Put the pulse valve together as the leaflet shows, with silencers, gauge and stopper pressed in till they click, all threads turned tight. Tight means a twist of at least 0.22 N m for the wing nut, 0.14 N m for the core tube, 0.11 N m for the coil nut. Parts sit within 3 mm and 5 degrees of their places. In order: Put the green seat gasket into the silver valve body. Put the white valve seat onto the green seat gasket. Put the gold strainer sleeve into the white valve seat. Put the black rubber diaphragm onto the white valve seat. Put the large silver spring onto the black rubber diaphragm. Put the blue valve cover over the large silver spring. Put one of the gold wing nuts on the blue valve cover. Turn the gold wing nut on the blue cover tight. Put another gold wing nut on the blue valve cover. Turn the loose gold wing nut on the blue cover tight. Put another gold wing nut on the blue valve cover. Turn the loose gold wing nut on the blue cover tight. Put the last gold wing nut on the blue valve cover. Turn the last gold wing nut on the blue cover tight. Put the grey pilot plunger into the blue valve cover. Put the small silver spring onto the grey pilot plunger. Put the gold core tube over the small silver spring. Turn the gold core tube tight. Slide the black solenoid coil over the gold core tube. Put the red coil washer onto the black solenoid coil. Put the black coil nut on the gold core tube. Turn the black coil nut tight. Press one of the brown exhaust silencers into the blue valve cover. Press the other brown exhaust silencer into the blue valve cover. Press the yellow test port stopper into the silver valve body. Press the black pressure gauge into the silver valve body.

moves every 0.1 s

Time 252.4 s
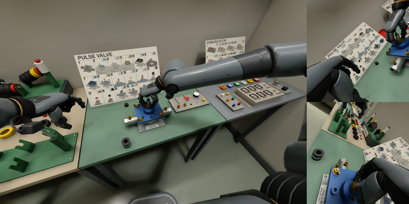C545 R494597349502600505403500526024t517528623i525568624m506568624r486543556e593518306 L428576315502598519491519402046t517496624i527411625m506456575r487460566e389516204 E492545

R501499501500529502500
R501500500500530502500
R501500500501530502500
R500500500501537502500e498510506
R500500501501546502500
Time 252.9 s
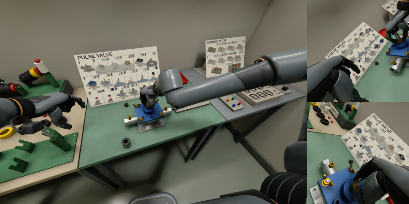C545 R494597349501600505436497577023t517528623i525568625m506569625r486543556e593519306 L428576315502598519491519402046t517496624i527411625m506456575r487460566e388516203 E492545

R500499501501552503500e476503517
R500499501501554503500
R500499501501554503500e457496520
R500499501501554502500
R500499501501553502500
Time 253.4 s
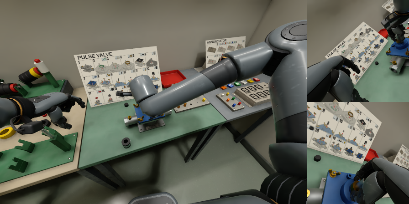C545 R494597349500600504530496595023t517528623i525568625m506569625r486543556e575519316 L428576315502598519491519402046t517496624i527411625m506456575r487460566e389516203 E492545

R501499501501552502500e455505513
R501499500501538501500
R501499499501517500500
Rt502516495
Rt501511497i499493498m500492497
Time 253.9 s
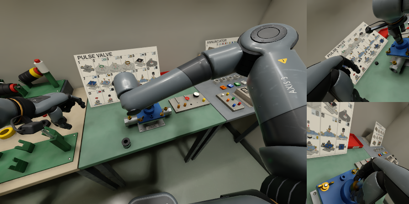C545 R494597349500600505568496573024t517528623i525568625m506568625r486543556e562521319 L428576315502598519491519402046t517496624i527411625m506456575r487460566e389516203 E492545

R501499499500500500500t502514496i499491497m500491496
Rt501514496m500491497
Ri499492498
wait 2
R501499499500498500500t501507499i500496499m500495499
R501499499500496499500t500499500i500499500m500499500
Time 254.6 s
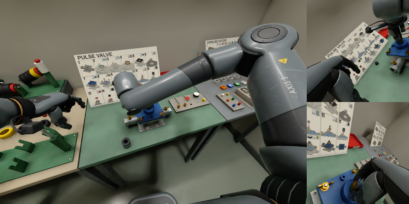C545 R494597349500600505567496574025t517527623i525568625m506569625r486543556e562521319 L428576315502598519491519402046t517496624i527411625m506456575r487460566e389516203 E492545

R501499499500495499500i500501500m500501500
R501500499500491500500t500499500i500501500m500502500
R501500499500474499500t500498500i500502500m500502500
R501500499500456498500t500497500i500502500m500503500e536495490
R502500499500448497500t499492500i501506500m500506500r500499504
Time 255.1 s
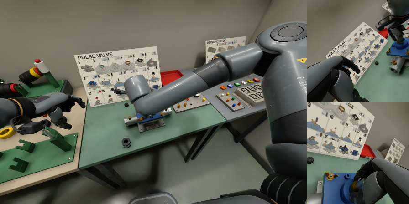C545 R494597349501600505526495596031t517524623i526571625m506572625r486543556e571520317 L428577315502598519491519402046t517496624i527411625m506456575r487460566e389516203 E492545

R502500499500447498500r500497506
R501500499499446498500r500497507e547502479
R501500499499446498500t500498500r500499506
R502500499500446498500r500500504e533497478
R502500499500448498500r500500503e517487482
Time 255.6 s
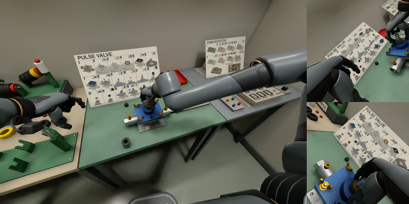C545 R494598349502600505434497575042t517517623i526576625m506576625r487540565e592520307 L428576315502598519491519402046t517496624i527411625m506456575r487460566e388516203 E492545

R501499500500457498500
R500498502500467499500r500500501
R500498502499472499500
R501499502500472499500e495498503
R500500501500471499500e503521509
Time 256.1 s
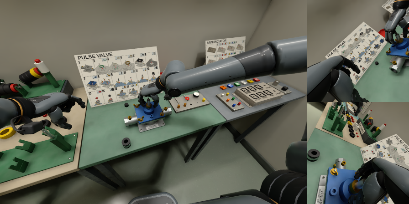C545 R495597349501600506403500523042t517517623i526576625m506577625r487540567e592514305 L428577315502598519491519402046t517496624i527411625m506456575r487460566e389516204 E492545

R501501500499470498500e506534512
R501501500499468498500e502537514
R501500500499461498500
R500500500499454498500
R499500499499465499500
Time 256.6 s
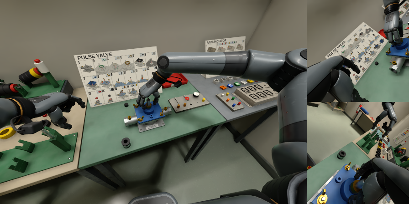C545 R495597349500600505411502455042t517517623i526576625m506577625r487540567e589531313 L428576315502598519491519402046t517496624i527411625m506456575r487460566e388516203 E492545

hold
hold
R501499500
Rt500501501i500498500m500497500
R500500500t500507501i499492500m500492500
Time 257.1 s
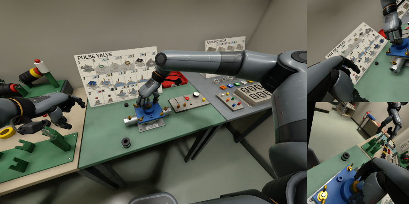C545 R495597349500600505413503450041t517518624i526575625m506575625r487540567e586533315 L428576315502598519491519402046t517496624i527411625m506456575r487460566e388516203 E492545

Rt500512500i499488500m500487500
R501499500t500503499i500498499m500498499
Rt501508498i500496499m500496498r500500499
Rt501514496i500494498m500493496r500500497
R501500500t502518495i499491498m500490497
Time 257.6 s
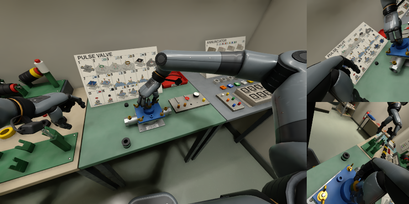C545 R495597349501600505413503450024t517528623i525568624m506569624r487540565e587533315 L428576315502598519491519402046t517496624i527411625m506456575r487460566e389516203 E492545

Rt501514496r500500497
R500500500500501500500t502514496i499491498m500490497r500500497
R500499500500503500500r500500497
R501499500501504500500r500500497
R501500500501505500500
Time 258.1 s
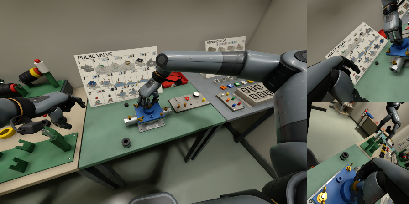C545 R495597349501600505411503454023t517528623i525567624m506569625r487540560e588532314 L428576315502598519491519402046t517496624i527411625m506456575r487460566e389516203 E492545

R500500500500508500500t502517495m500489496r500501497
R501500500500521501500i499491497
R501500500501537502500r500501498e518479483
R501500500501542502500r500501498e514470481
R501499500501537502500
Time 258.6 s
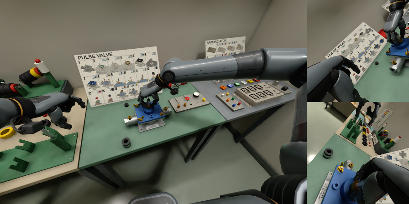C545 R495597349502600505400501505023t517528623i525568624m506569624r487542557e593524309 L428576315502598519491519402046t517496624i527411625m506456575r487460566e389516204 E492545

R501499500501534502500
R501499500500532502500e503485491
R501499500500531502500
R501500500501531502500
R501500500501534502500
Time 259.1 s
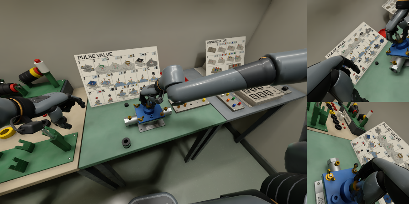C545 R495597349501600505420498560023t517529623i525568624m506569625r487542556e595520305 L428576315502598519491519402046t517496624i527411625m506456575r487460566e389516203 E492545

R501500500501542503500e493510509
R500500500501549503500
R500499500501551503500e472502519
R500499500501551502500
R500499501501552502500e456499521
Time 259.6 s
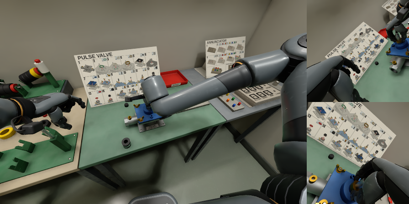C545 R494597349500600504497496600023t517529623i525568624m506569625r487542556e585523313 L428577315502598519491519402046t517496624i527411625m506456575r487460566e389516203 E492545

R501499501501552502500
R501499500501552502500e454502515
R501499500501545501500
R501499499501526500500
hold
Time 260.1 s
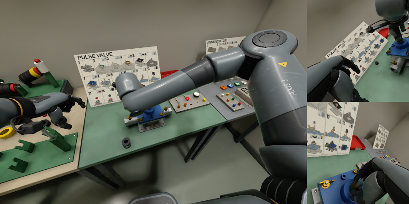C545 R494597349501600505563496577023t518529623i525568624m506568624r487542556e565524319 L428577315502598519491519402046t517496624i527411625m506456575r487460566e389516203 E492545

Rt500516495i499489497r500501500
hold
R501499499500500500500
hold
hold
hold
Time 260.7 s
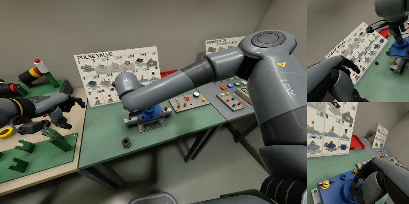C545 R494597349500600505564496577023t517528623i525568624m506568624r486543556e564524320 L428576315502598519491519402046t517496624i527411625m506456575r487460566e389516203 E492545

R501499499500498500500t500512497i499492498m500492497
R502499499500497499500t500504499i500497499m500497499
R502499498501495499500t500499500i500501500m500501500
R502499498501490499500t500499500i500501500
R501499499500474499500t499498500i500502500m500502500
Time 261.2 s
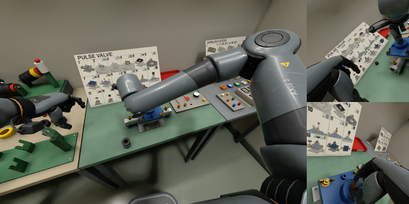C545 R494597349501600505554495584027t518526623i526570624m506570625r486543556e566524319 L428576315502598519491519402046t517496624i527411625m506456575r487460566e389516203 E492545

R501499499499458499500t499498500i500502500m500502500
R502500499499451498500t499494500i501505500m500506500r500499502e543496485
R502500499500450498500t499492500i501506500r500499505
R501500499500449498500i500504500r500497506
R501501499500449498500t500496501r500498506e538500478
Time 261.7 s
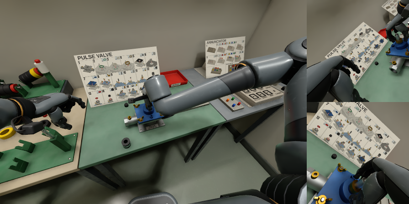C545 R494597349501600505468496595041t517518623i526576624m506576625r487541562e587524312 L428577315502598519491519402046t517496624i527411625m506456575r487460566e388516203 E492545

R501500499500449498500r500499505
R501499499499451498500r500500504
R501499500499457499500e507485488
R501499501500465499500
R501498501500469499500
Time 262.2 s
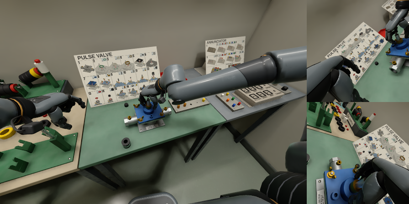C545 R495597349502600505410499545042t517517624i526576624m506576625r487540566e594518305 L428576315502598519491519402046t517496624i527411625m506456575r487460566e388516203 E492545

R500499501500470499500
R500500501500471499500e498511507
R500501500500471499500e503529511
R501501500499468498500e500535514
R501500500499461498500
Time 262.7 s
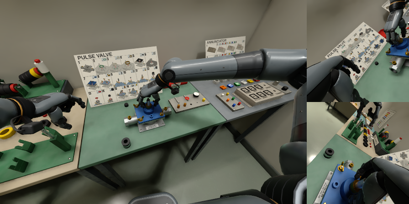C545 R495597349501600505401502489042t517517624i526576624m506576625r487540566e593525308 L428576315502598519491519402046t517496624i527411625m506456575r487460566e388516203 E492545

R500500500499454498500
R499500500499451497500e470521522
R499500500500456497500
R500500500500474499500
hold
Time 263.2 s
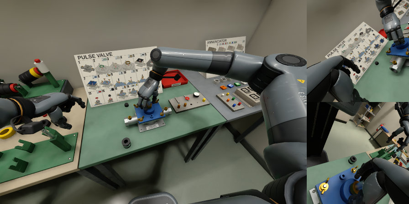C545 R495597349500600505430503429042t517517624i526576624m506576625r487540566e582536317 L428576315502598519491519402046t517496624i527411625m506456575r487460566e389516203 E492545

R501500500500499499500
hold
R500500500
Rt500505500i500497500m500496500
R498500501t500510500i499491500m500490500
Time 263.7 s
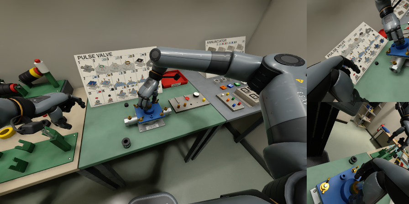C545 R495597349501600505430504429038t517520624i526574624m506574625r487540566e581536318 L428576315502598519491519402046t517496624i527411625m506456575r487460566e389516203 E492545

R497501502t500512500i499489500m500488500
Rt500505499i500498500m500497499
Rt501516495i500493498m500493497r500500498
Rt503530489i499487496m500488494r500500497
Rt504535485i499483494m500484493
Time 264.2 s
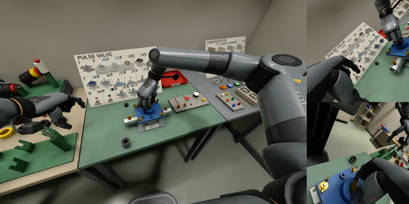C545 R494597350501600505430504429023t517528623i525568624m506567624r487540564e580536318 L428576315502598519491519402046t517496624i527411625m506456575r487460566e388516203 E492545

R499499500500501500500t504533486i499483495r500500497
R499499500500503500500t504534486i499482495m500484494r500500497
R499499500500504500500
R499499500501505500500r500500497e503495498
R499499500501506501500t505532487i499483495
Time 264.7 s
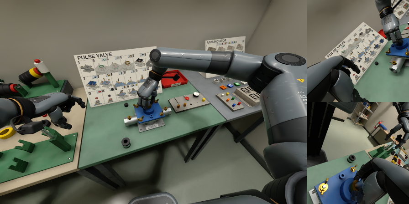C545 R494597350501600505425504434022t516528623i525568624m506566624r487540560e581535318 L428576315502598519491519402046t517496624i527411625m506456575r487460566e388516203 E492545

R499499500500511501500t504531488i499484495m500486494r500501497
R500500501500526501500t504529489i499485496m500487495
R500499501501540502500t504528490i499486496r500501498e526483483
R501499501502546502500t503527490m500488495r500501499
R501500501501545502500r500501499e518471480
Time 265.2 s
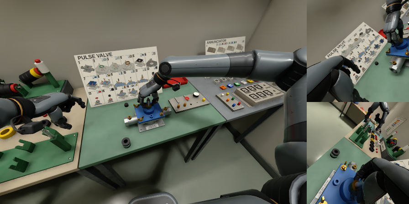C545 R494597350502600505401503488022t517528623i525568625m506567624r487542557e591529312 L428576315502598519491519402046t517496624i527411625m506456575r487460566e388516204 E492545

R500499502501539503500t503525491m500488495r500501499
R501499502501534503500r500501499e504476487
R501499501501532502500e505488491
R501500501500533502500e509506496
R501500501500534502500
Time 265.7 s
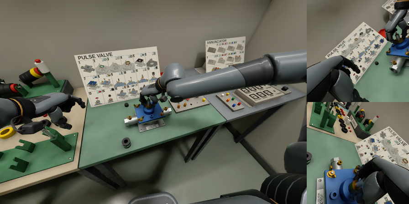C545 R495598349501600504413499550022t518529623i525568625m506567624r486543556e596521306 L428577315502598519491519402046t517496624i527411625m506456575r487460566e389516204 E492545

R501499501501529502500
R500499501501522502500
R501499502501517501500t502526490i499485495m500487495
R501499502501515501500
R501499502501515501500
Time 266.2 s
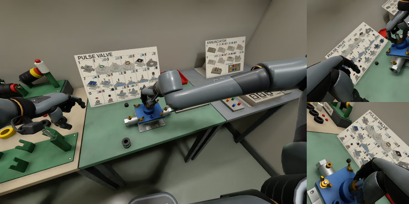C545 R495598349500600505437496577022t517528623i525568624m506567624r486543556e596526307 L428577315502598519491519402046t517496624i527411625m506456575r487460566e389516204 E492545

R501499502501514500500
R501499502500514500500
R501499502500515501500t503528490i499484495
R502499501501515501500e493498504
R502499501501515500500
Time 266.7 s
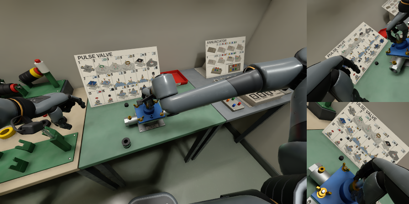C545 R494597349500600505459495591022t516529623i525568624m506567625r486543556e593526310 L428576315502598519491519402046t517496624i527411625m506456575r487460566e389516203 E492545

R502499502500513500500
R502499502500509500500
R503499502501506500500
R502499501501505500500t506527490i499485495
R502499501500506500500
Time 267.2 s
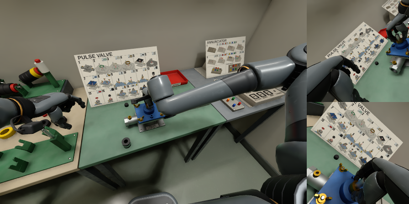C545 R494597349500600505472495596023t514528623i525568624m506567625r486543556e590526311 L428576315502598519491519402046t517496624i527411625m506456575r487460566e389516203 E492545

R502499501500506500500
R502499501500506500500
R502499501500505500500t507527491i499486496
R502499501500505499500
R501499501501505499500
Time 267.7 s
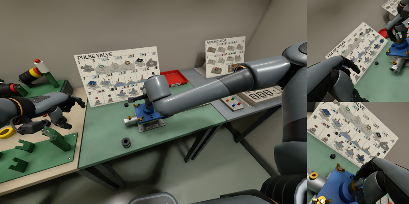C545 R495597349501600505481495598022t515528623i525568624m506565624r486543556e588526313 L428576315502598519491519402046t517496624i527411625m506456575r487460566e389516203 E492545

R501500501501505500500
R501500500500506500500t507526491m500490496
R501500500500508500500
R500500501500511501500
R500500500500512501500
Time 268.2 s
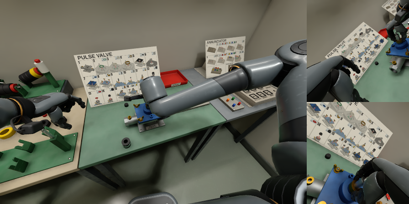C545 R495597349500600505495495600022t515528623i525568624m506565624r486543556e585527314 L428576315502598519491519402046t517496624i527411625m506456575r487460566e389516203 E492545

R500500500500499500500t508525492m500491496
hold
R500500500500498500500
hold
hold
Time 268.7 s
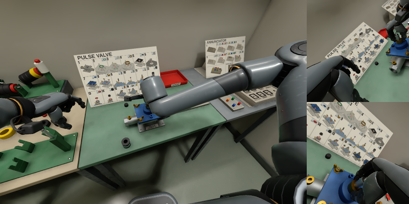C545 R495597349501600505492495600022t516528623i525568624m506565624r486543556e585527314 L428576315502598519491519402046t517496624i527411625m506456575r487460566e388516203 E492545

R500500500500499500500t506523492i499487496m500492497
R500500500500498500500t503510498i499494499m500496499
R500500500500496500500t500499500i500501500m500501500
R500500500500492499500
R500500500500481499500t500499500i500502500m500502500
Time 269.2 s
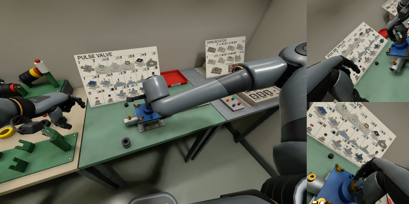C545 R495597349501600505481495598026t516526623i526570625m506566624r486543556e587527313 L428576315502598519491519402046t517496624i527411625m506456575r487460566e389516203 E492545

R500500500500472499500t500498500i500502500m500502500e518499488
R500500500500479499500t500497500i500504500m500504500
Rt500493500i501506500m500507500r500498504
Rt501495500i500504500m500506500r500499505
Ri500501500r500499505
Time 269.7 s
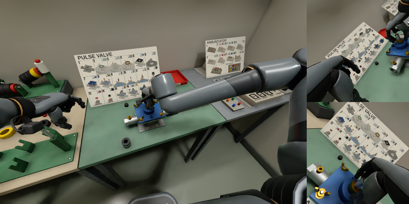C545 R495597349501600505459496591038t516520624i526576625m506574624r487541560e592527310 L428576315502598519491519402046t517496624i527411625m506456575r487460566e389516203 E492545

Rt501505500i500497500m500497500r500499507
R500501500t500506500i499491500m500491500r500499506
R499501500i499489500m500490500
R498501500t500504500i499495500m500495500
Rt500500499m500501500
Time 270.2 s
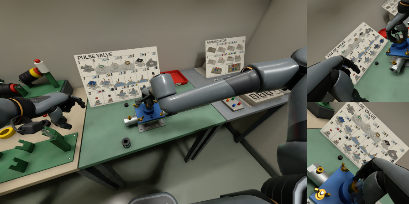C545 R494598350501600505459496591026t516524624i525568625m506566625r487540567e592527310 L428576315502598519491519402046t517496624i527411625m506456575r487460566e388516203 E492545

Rt502514497i500494498m500496498r500500499
Rt503528491i499487496m500489495r500500497
R500500500500501500500t505536486i499482494m500483493
R500500500500502500500r500500497
R500499500500503500500t505535486i498481494m500483493r500500497
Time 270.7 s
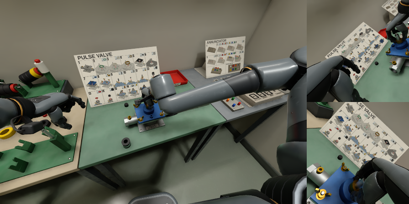C545 R494598349501600505461496592022t516528623i525567625m506565624r487541563e591527311 L428576315502598519491519402046t517496624i527411625m506456575r487460566e388516203 E492545

R500499500500505501500t505534486r500500497
R500500500500509501500t505532487i499482494m500484493r500500497
R500500500501512500500t505530489i499484495m500485494r500500497
R500500500501514500500t506527490i499485495m500486494
R500500500500515501500t507525491i499487496m500487495r500501497e488498506
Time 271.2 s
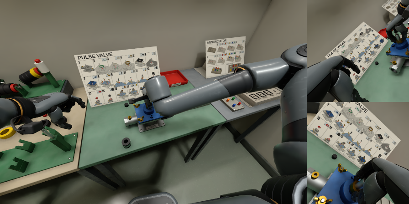C545 R494598349501600505479495598022t513527623i525566624m506566624r487541559e588528313 L428576315502598519491519402046t517496624i527411625m506456575r487460566e389516203 E492545

R501500500500515501500t508523492i499488496m500487495
R501500500500515501500t508522493i499489497m500488495
R501500499500515501500r500501499
R501500499500515500500t508522493
R500500499500515500500t509522494
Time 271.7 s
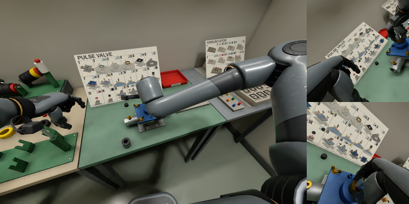C545 R494598349501600505506495600022t513527623i525567625m506564624r486542557e582528316 L428576315502598519491519402046t517496624i527411625m506456575r487460566e388516203 E492545

R499499499500514501500t509523493i499488496m500489496r500501500
R498499499500509501500t509524492i499486496
hold
R498499499500501500500
Rt511524492
Rt509518495i499489497m500492497
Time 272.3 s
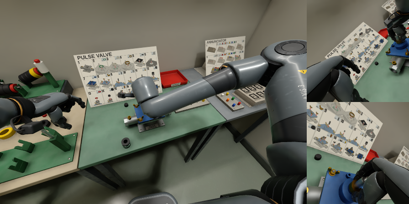C545 R494598349501600505517495598021t513528623i525568625m506564624r486543557e579528317 L428576315502598519491519402046t517496624i527411625m506456575r487460566e388516203 E492545

R498499499500497500500t503506499i500496499m500497499e499497499
R498499499500494500500t500499500i500501500m500501500e502497498
R498498499500488500500t500499500i500501500m500501500
R498495499500483499500t500498500i500502500m500502500
R499488499500481499500t500498500i500502500m500502500
